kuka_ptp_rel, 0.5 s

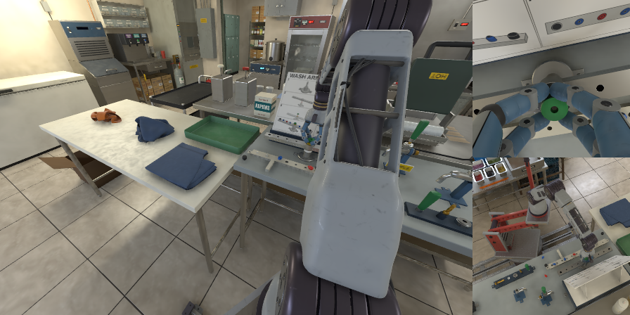R joints 51 40 80 0 60 110, 697 -504 982, 0 -1 -100, -94 -33 0, 0, tips 18 -9 146, 18 6 146, -18 15 148, -18 -9 146. Torso joints 403. Base. Head -31 37. Camera 289 145 1388, 69 -41 -60, -52 -86 0

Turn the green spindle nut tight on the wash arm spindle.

PTP_REL {A1 0.01, A2 -0.11, A3 0.20, A4 -0.03, A5 -0.23, A6 14.04}
GRIP(5.7)
SET_index({index_x 0.0, index_y 6.7, index_z 2.2})
SET_middle({middle_x 0.0, middle_y -2.8, middle_z -0.3})
SET_ring({ring_x 0.0, ring_y -2.5, ring_z 0.6})
SET_base({forward 0.0, left 0.0, turn_left -0.04})
